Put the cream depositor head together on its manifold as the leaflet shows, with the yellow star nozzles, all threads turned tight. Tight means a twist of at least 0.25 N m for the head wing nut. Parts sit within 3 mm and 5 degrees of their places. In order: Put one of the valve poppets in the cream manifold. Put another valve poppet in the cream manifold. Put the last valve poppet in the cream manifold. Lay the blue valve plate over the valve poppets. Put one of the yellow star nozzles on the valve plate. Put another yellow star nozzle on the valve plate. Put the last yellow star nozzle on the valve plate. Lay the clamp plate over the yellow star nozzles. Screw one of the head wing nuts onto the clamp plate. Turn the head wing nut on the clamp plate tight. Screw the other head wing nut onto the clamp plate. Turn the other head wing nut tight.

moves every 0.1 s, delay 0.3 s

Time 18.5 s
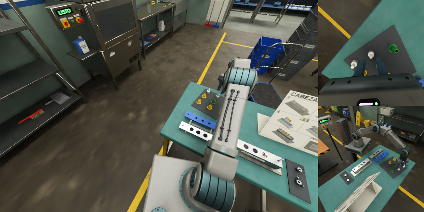C552 R618654408500600500534500406033e575569335

R501517500
R500510500
hold
hold
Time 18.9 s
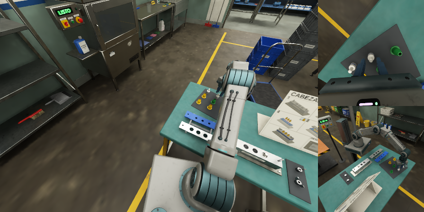C552 R618661407500600500534500406033e576572336

R500499499500500500474
hold
R500500500
hold
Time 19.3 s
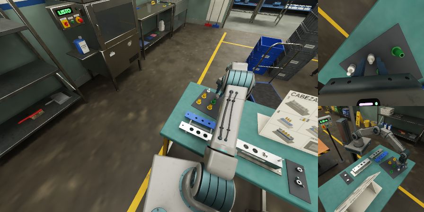C552 R618662408500600500534500406033e576572337

hold
R500500500
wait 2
R500488500
R500474500
R500458499
R500452494
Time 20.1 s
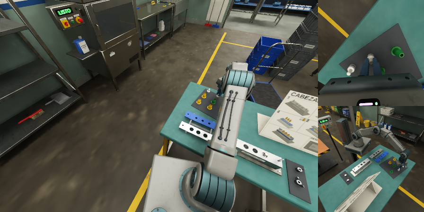C552 R618661407500600500534500406011e576572336

R502455481
R504465466
R506480453
R507492447
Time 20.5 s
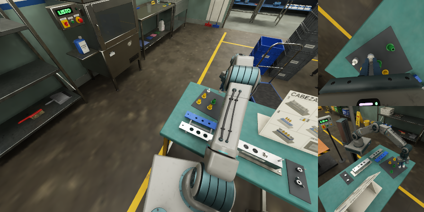C552 R618643404500600501534501406011e574562331

R507500444
R506500444
R506500444
R506500444
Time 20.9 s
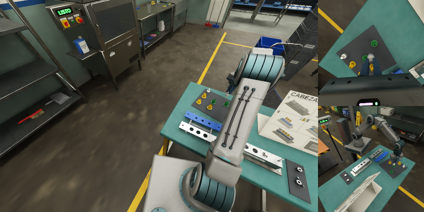C552 R620638384500600501535501406011e572546319

R506500444
R506500444
R506500444
R507501444
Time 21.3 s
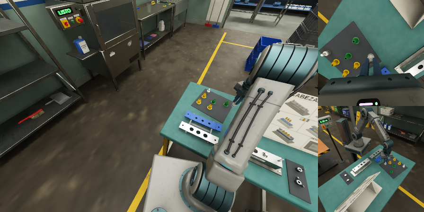C552 R622638364500600501535501406011e570538309

R507500444
R506500444
R506500444
R506501444
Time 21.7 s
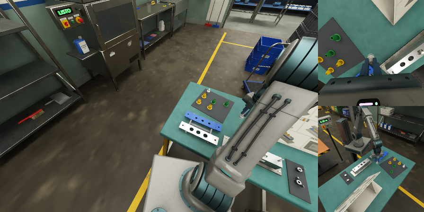C552 R625639338500600501535501406011e569529294

R506500444
R506501445
R506506449
R505512457
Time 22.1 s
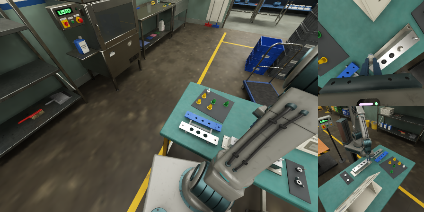C552 R627639316500600501535501406011e567524283

R503518473
R502519488
R501513498
hold
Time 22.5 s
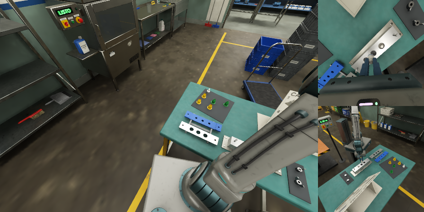C552 R629643298500600501534501406011e568524278

R499500500
hold
R500501500
R501505501
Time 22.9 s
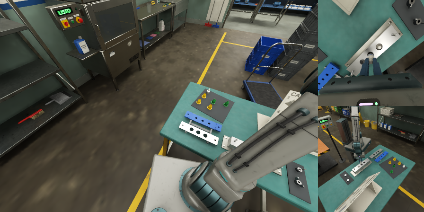C552 R629646298500600500535500406011e571525279

R501508501
R500510501
R500510501
R500514500
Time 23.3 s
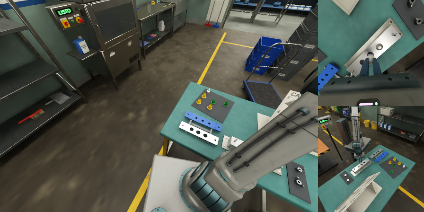C552 R629648298500600500534500406011e572525280

R500517500
R500517500
R500514500
R500508500
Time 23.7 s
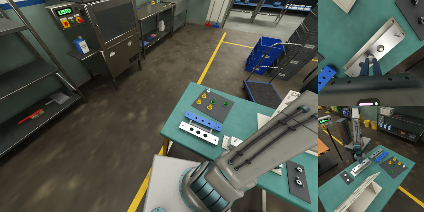C552 R629654298500600500535500406011e575527282

hold
hold
R500501500500500500513
hold
